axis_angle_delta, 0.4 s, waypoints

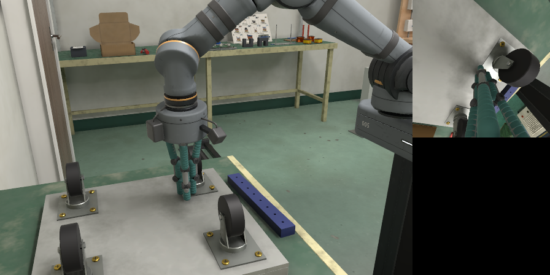R 603 -30 827, -4 -9 -100, -23 -97 10, 14. Base. Camera 754 651 1215, -26 -90 -36, -96 29 -2

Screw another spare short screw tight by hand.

position: 0.6 -0.5 0.0; rotation: -0.01 -0.01 -1.00 52.4; gripper: 0.0
base: 0.0 0.0 0.0
